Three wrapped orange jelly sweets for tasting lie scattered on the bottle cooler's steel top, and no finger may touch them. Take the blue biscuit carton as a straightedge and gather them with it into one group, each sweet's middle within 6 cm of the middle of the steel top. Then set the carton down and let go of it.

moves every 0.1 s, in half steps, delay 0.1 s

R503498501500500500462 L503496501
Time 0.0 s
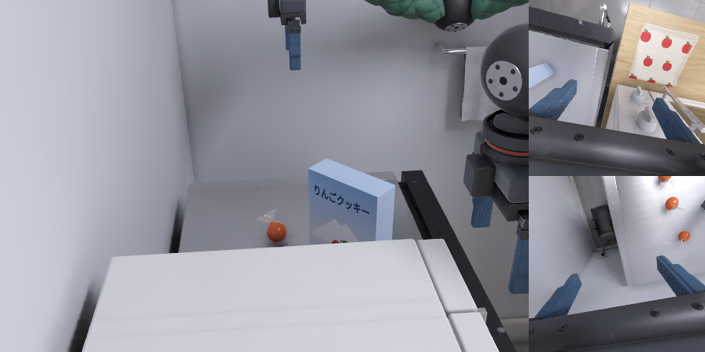C530 R510603544500600500502500400110e609596607 L559609388500600500502500400110e642573294

R497498486500506500500e483494485
R488500466500518500500e472482479
R479502433500530500500e456464472
R477504401500542500500e441444468
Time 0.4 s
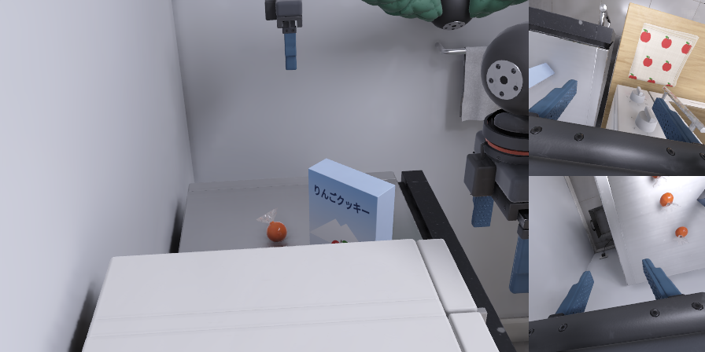C530 R507603537500600500490500400072e604592604 L559609388500600500502500400110e642573294

R486508381500546500500e436434466
R502506374499544503500e439428467
R523506376499536503500e446430468
R538506376498530501500e451454455 L505496502
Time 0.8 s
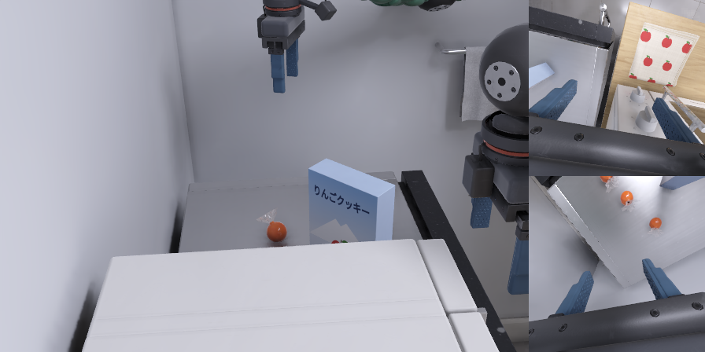C530 R506606510500600501461501408072e593578599 L559609388500600500502500400110e642573294

R547508382497526499500e460486443
R549508376498526501500e458490433
R547506382498524501500e462500429
R547508382498524501500e467518419
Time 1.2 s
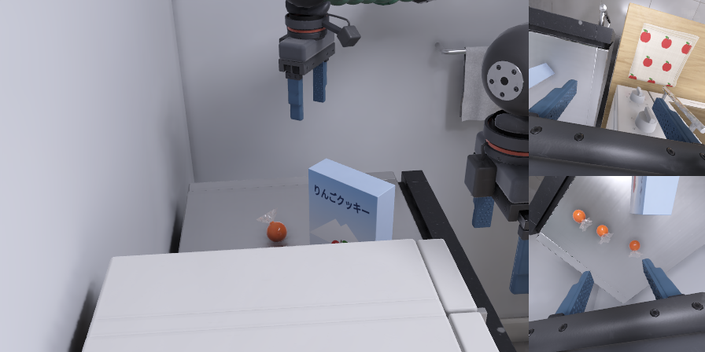C530 R516607485500600500444500417072e586575588 L559609388500600500502500400110e642573294

R547510382498524501500e470528411
R546508384498524501500e464496417
R540504402500520500500e467484429
R533502426500514500500e475494439
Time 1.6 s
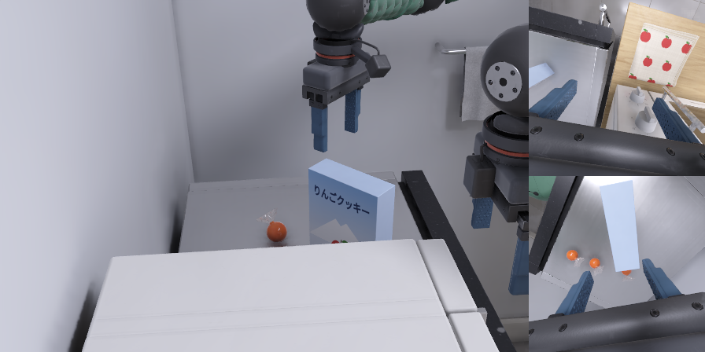C530 R524610463499600500432500427072e581577577 L559609388500600500502500400110e642573294

R521502457497508499500e489510457
R509498485497504499500
hold
hold
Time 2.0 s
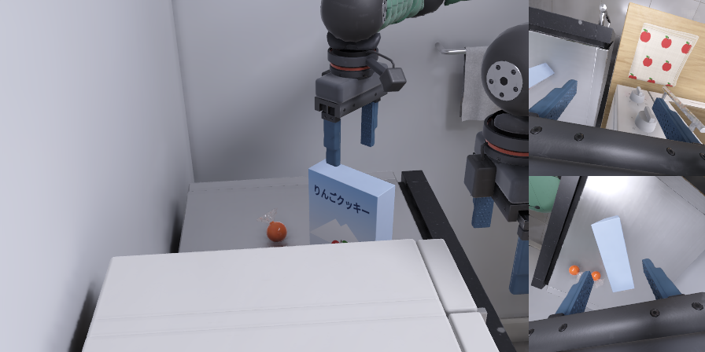C530 R527610455500600500428500430072e578576570 L559609388500600500502500400110e642573295

R503498501
hold
R504496500
R505494502
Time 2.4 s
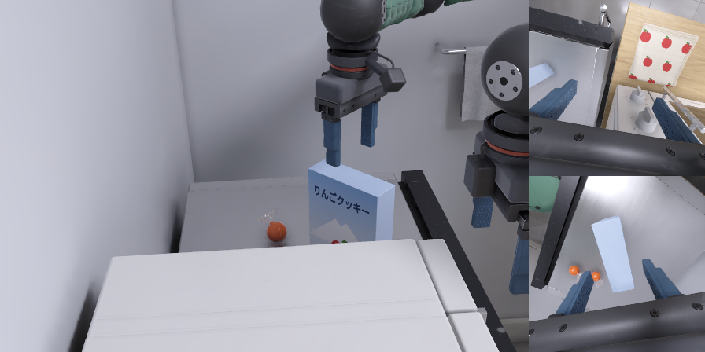C530 R527611455500600500428500430072e578576569 L559609388500600500502500400110e642573294

hold
hold
hold
hold
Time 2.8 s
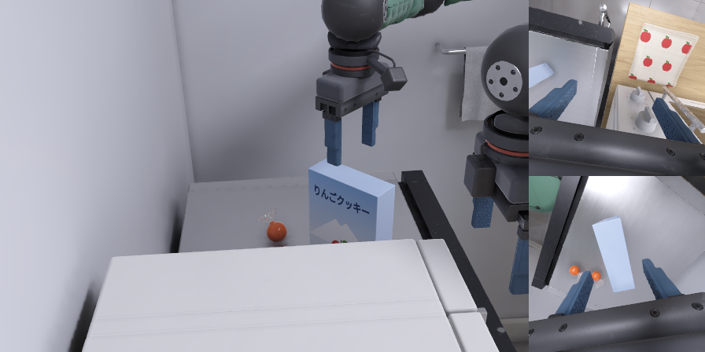C530 R527610455500600500428500430072e578576569 L559609388500600500502500400110e642573294

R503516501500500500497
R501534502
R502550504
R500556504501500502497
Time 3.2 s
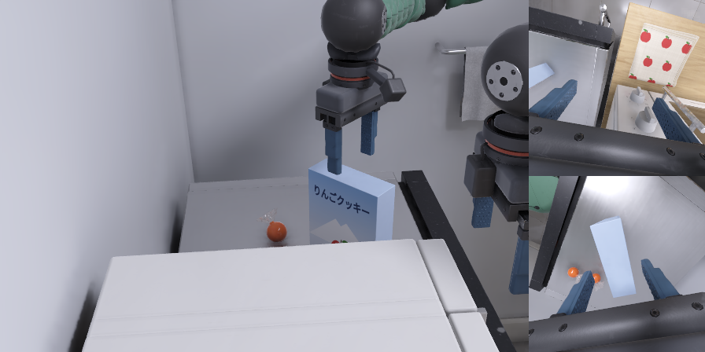C530 R527615455500600500428500430069e579578569 L559609388500600500502500400110e642573294

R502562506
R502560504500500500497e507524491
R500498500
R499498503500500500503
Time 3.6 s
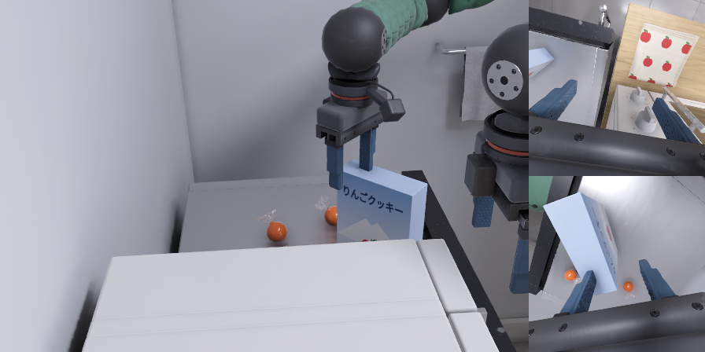C530 R527621456500600501428501430063e580581569 L559609388500600500502500400110e642573294

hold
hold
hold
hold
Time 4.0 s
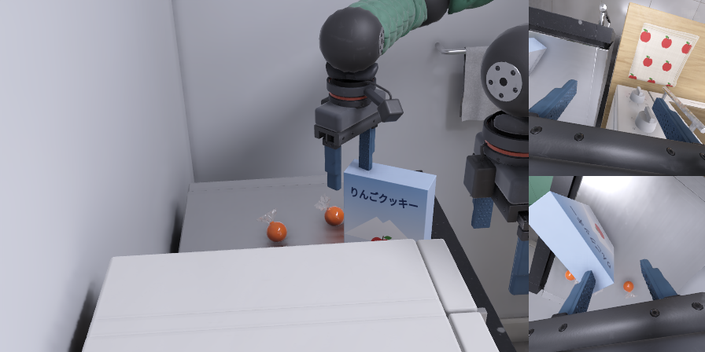C530 R527621456501600501428502430066e580581569 L559609388500600500502500400110e642573294

R503498501
R503496501498500501506
R503484501
R503468501497500503500
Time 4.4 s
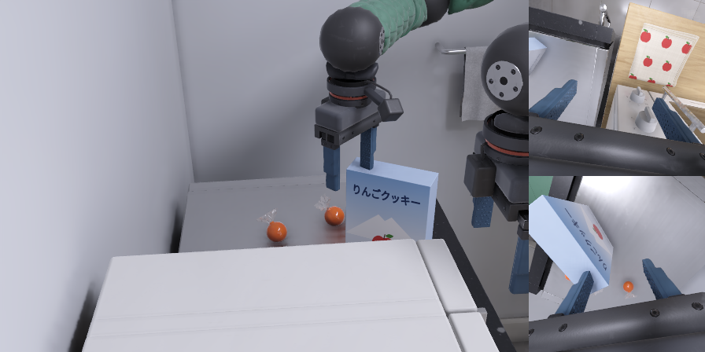C530 R527621456501600501428501430072e580581569 L559609388500600500502500400110e642573294

R512456504497496503500
R527456508499488503500
R550466512500478500500
R569478515500468500500
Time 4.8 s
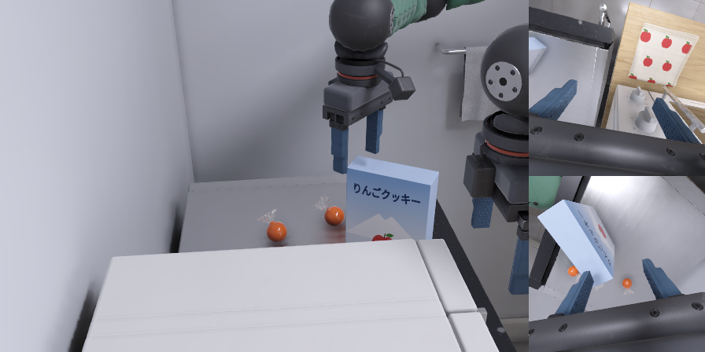C530 R532613457499600500434499425072e580578572 L559609388500600500502500400110e642573294

R569488515500468500500
R555492514500474500500e505496517
R532496509499486498500
R512498504499494498500
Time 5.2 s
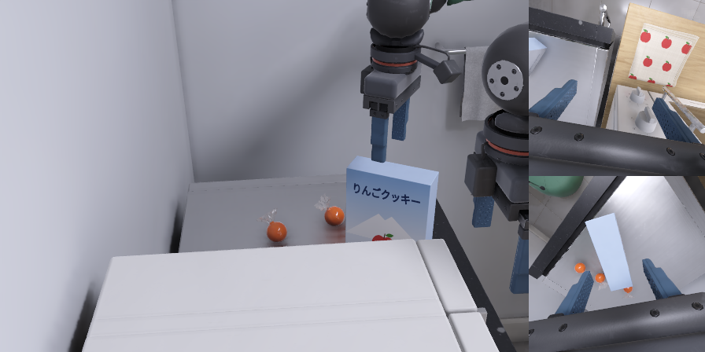C530 R543611459499600499449499414072e582578578 L559609388500600500502500400110e642573294

R503498501
hold
hold
hold
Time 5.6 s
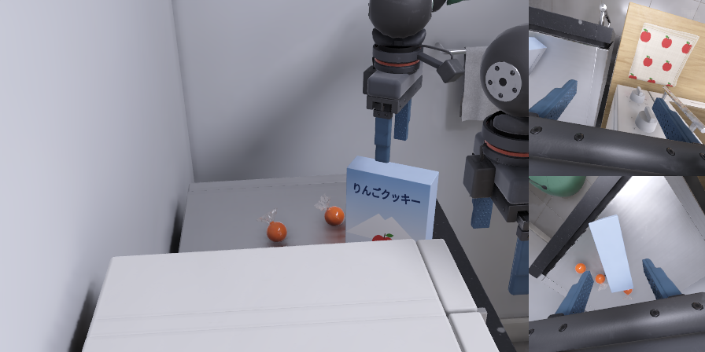C530 R543611459500600499450499414072e582578578 L559609388500600500502500400110e642573294

R504496505
R504496505
hold
hold
R502514504500500500497
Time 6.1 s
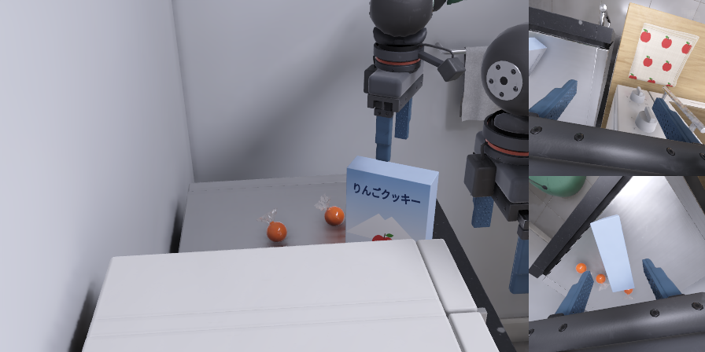C530 R543611459500600499450499414072e582578578 L559609388500600500502500400110e642573294

R503534503
R503550503
R503554503
R503558503501500502497
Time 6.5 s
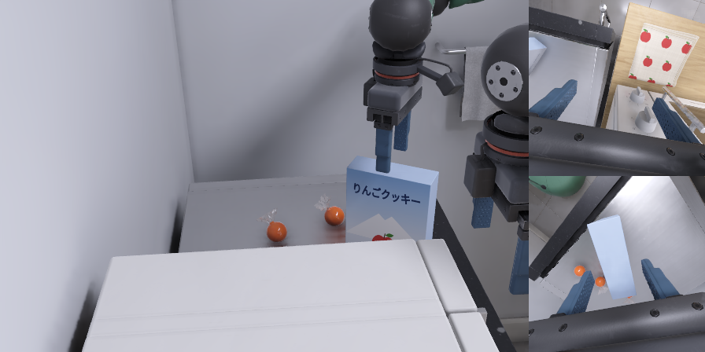C530 R543619459500600499450499414069e584582578 L559609388500600500502500400110e642573294

R503558503
R503550503500500500497e505518491
R503542503
R503524501500500500497
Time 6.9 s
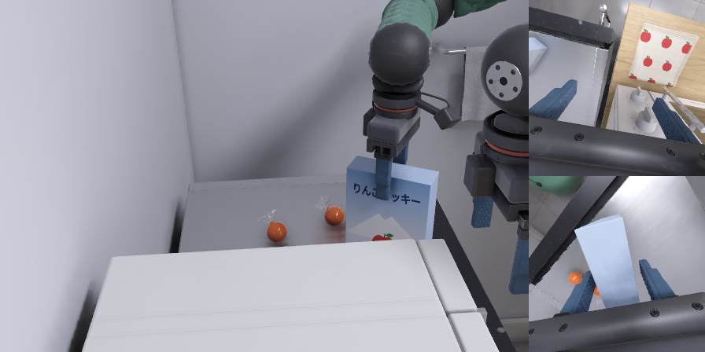C530 R543631459500600500450500414063e586586578 L559609388500600500502500400110e642573294

hold
R501494502500500500497
hold
R502496504500500500497
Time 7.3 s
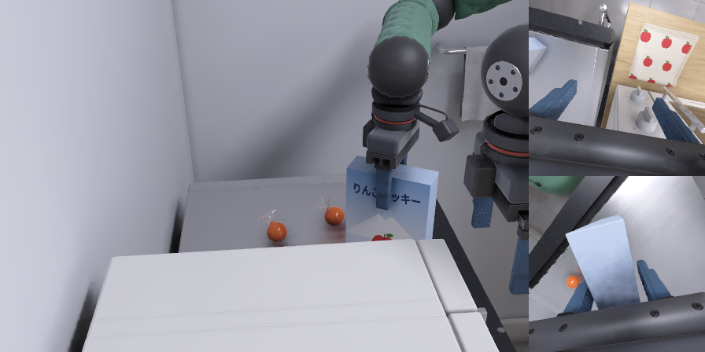C530 R544633459500600500450500414057e586587578 L559609388500600500502500400110e642573294

hold
R503498501500500500497
R503498501
R503498501500500500497
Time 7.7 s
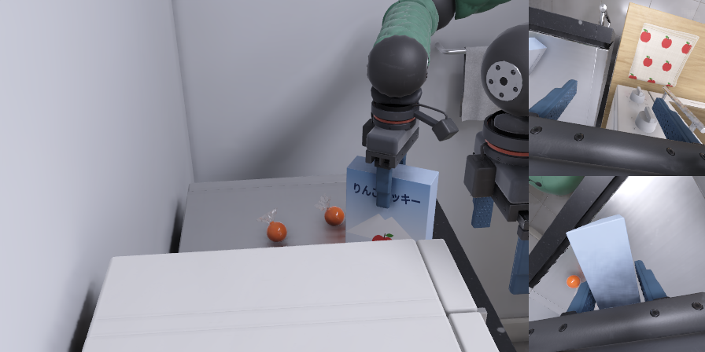C530 R544633459500600500450500414051e586587578 L559609388500600500502500400110e642573294

hold
R503496503500500500497
hold
R501496502500500500497
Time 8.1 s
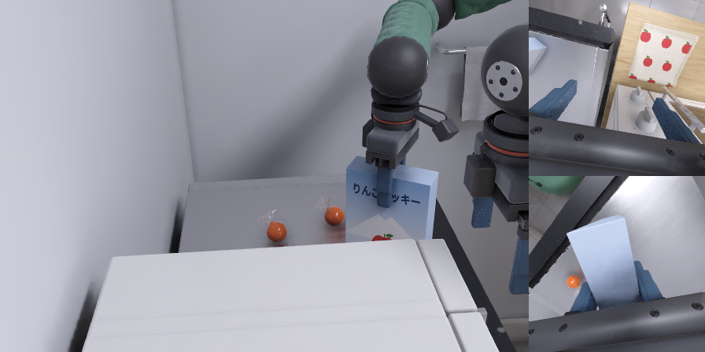C530 R544633459500600500450500414046e586587578 L559609388500600500502500400110e642573294

hold
hold
R503498503
hold
hold
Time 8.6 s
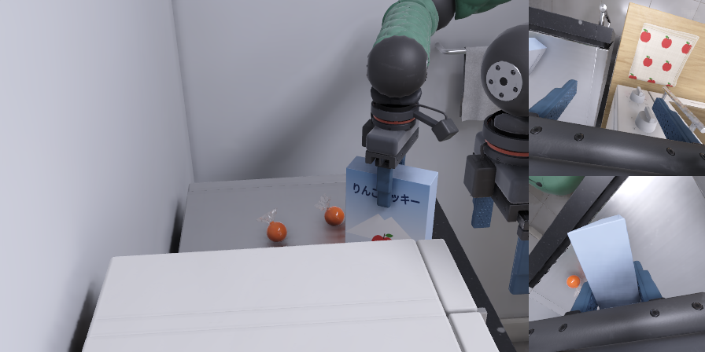C530 R543633459500600500450500414045e586587578 L559609388500600500502500400110e642573294

R503476501
R503452503
R503426512502500499500
R505412524506502498500e482454503
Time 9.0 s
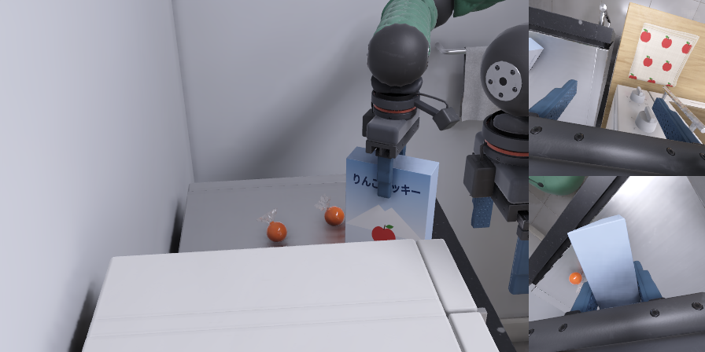C530 R544625460500600501450501414045e585584579 L559609388500600500502500400110e642573294

R507416545511506495500e475420519
R509436563514508492500e476398531
R509464581517508489500e484396541
R507482590520510485500e492404540
